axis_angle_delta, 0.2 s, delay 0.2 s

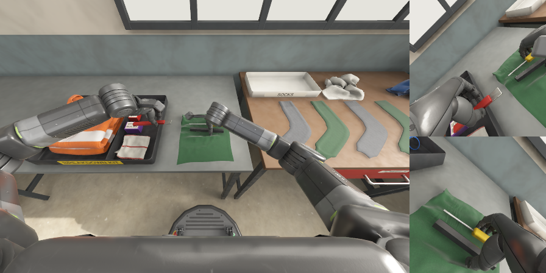R 533 -27 16, 0 0 -100, 100 -1 0, 68, tips 15 5 125, 21 88 126, 4 89 125, -12 89 121, -28 91 109. L 483 207 118, 0 -1 -100, -99 10 -1, 12, tips 15 -31 124, 21 -58 125, 3 -58 125, -13 -55 121, -28 -54 109. Base. Head 0 52. Camera 92 2 559, 57 0 -82, 0 -100 0

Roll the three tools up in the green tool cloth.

right position: -0.3 0.0 0.0; gripper: 5.5; thumb: 0.0 0.7 0.0; index: 0.0 -0.3 0.0; middle: 0.0 -0.9 0.0; ring: 0.0 -0.9 0.0; little: 0.0 -1.0 0.0
left position: 0.0 0.0 0.0; rotation: 0.99 0.12 -0.07 0.1; gripper: 0.0; thumb: 0.2 -2.8 -1.1; index: -0.1 1.5 -0.6; middle: 0.1 1.3 -0.7; ring: 0.0 0.0 0.0; little: 0.0 0.0 0.0
